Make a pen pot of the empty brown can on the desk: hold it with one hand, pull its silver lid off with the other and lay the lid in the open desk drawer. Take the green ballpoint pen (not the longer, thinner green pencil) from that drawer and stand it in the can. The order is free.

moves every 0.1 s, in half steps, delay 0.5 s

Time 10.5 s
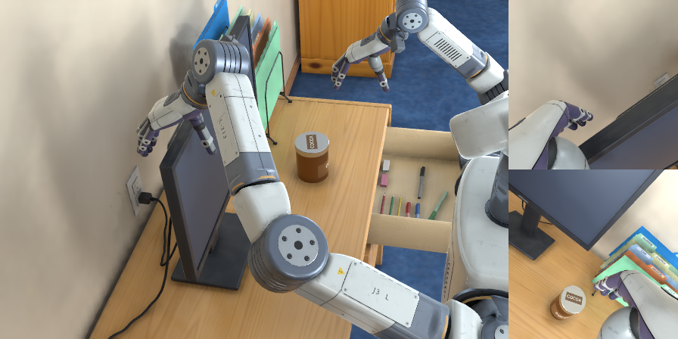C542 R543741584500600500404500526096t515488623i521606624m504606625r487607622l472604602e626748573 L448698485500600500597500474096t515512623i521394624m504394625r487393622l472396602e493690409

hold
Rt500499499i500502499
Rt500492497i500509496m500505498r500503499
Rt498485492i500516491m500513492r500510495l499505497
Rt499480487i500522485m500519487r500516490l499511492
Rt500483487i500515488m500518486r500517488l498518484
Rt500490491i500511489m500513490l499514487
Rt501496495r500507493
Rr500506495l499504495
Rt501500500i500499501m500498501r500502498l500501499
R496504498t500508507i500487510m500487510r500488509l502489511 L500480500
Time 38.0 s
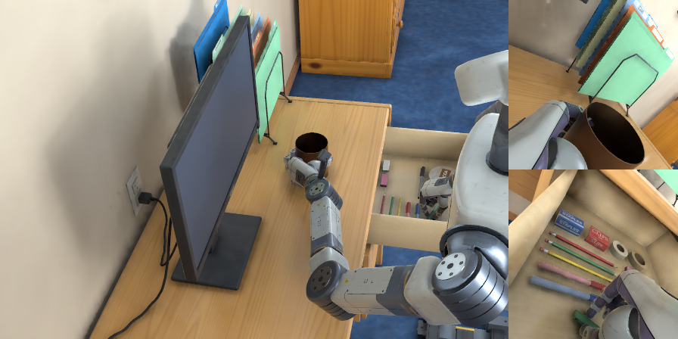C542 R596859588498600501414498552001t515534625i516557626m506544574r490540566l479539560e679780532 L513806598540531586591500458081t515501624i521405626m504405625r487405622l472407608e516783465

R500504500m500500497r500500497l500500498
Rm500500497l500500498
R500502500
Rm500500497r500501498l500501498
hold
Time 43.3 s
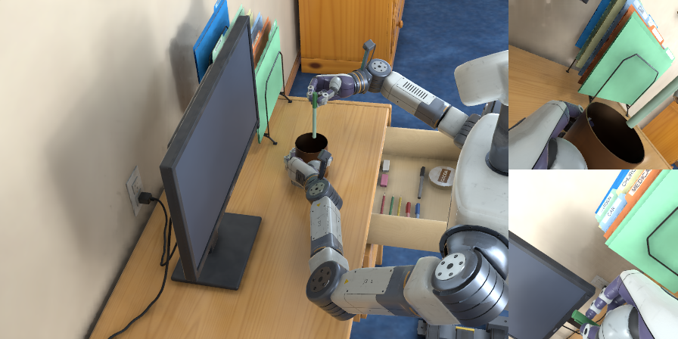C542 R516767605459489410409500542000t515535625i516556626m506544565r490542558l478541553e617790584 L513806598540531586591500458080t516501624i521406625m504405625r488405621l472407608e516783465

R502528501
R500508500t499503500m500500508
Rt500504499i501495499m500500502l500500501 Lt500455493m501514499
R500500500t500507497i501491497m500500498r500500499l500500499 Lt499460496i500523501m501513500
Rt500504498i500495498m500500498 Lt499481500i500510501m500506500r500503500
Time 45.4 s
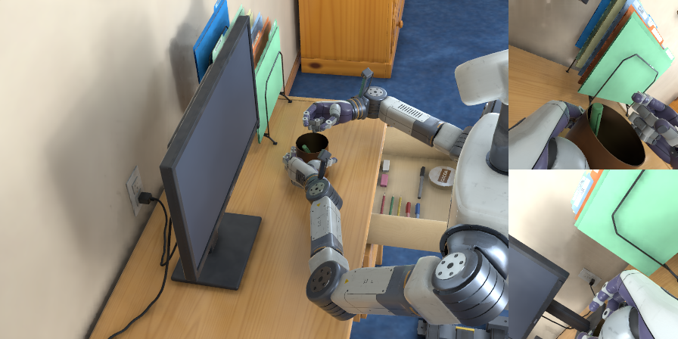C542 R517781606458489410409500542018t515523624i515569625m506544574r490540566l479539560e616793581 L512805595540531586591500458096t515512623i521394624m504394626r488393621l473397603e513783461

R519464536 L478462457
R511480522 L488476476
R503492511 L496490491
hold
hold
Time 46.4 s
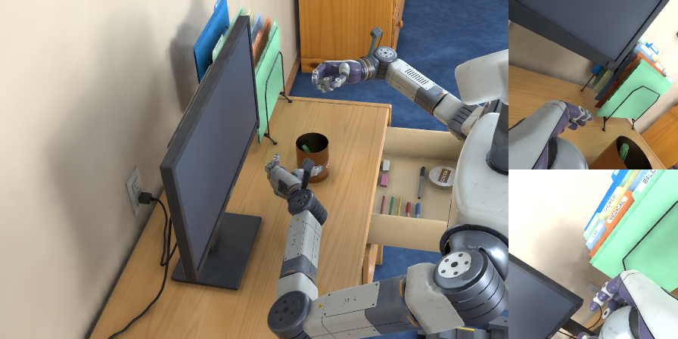C542 R524763622458489410409500542018t515523624i515569625m506544574r490540566l479539560e615783591 L502791574540531586591500458096t515512623i521394624m504394626r488393621l473397603e496775440

hold
hold
hold
hold
hold
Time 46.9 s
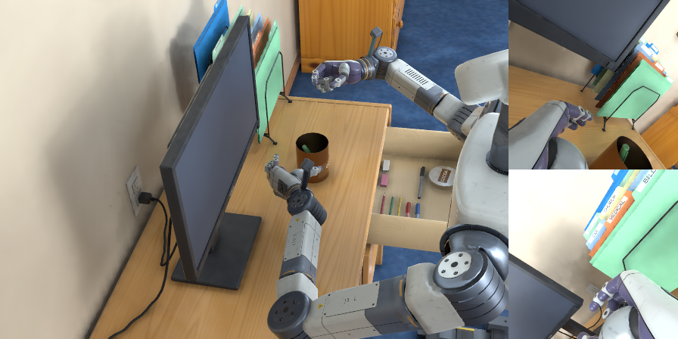C542 R524763622458489410409500542018t515523624i515569625m506544574r490540566l479539560e615783591 L502791574540531586591500458096t515512623i521394624m504394626r488393621l473397603e496775440

hold
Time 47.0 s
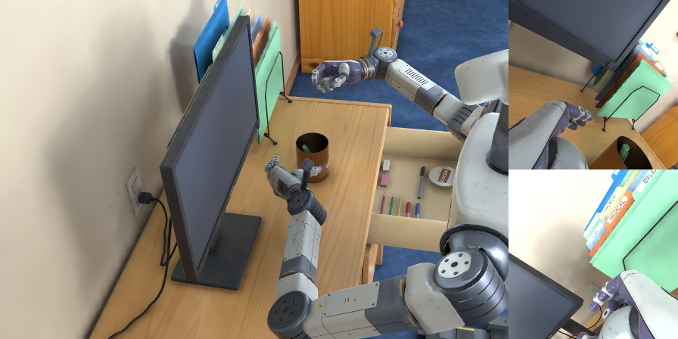C542 R524763622458489410409500542018t515523624i515569625m506544574r490540566l479539560e615783591 L501791574540531586591500458096t515512623i521394624m504394626r488393621l473397603e496775440

hold
hold
hold
hold
hold
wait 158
done
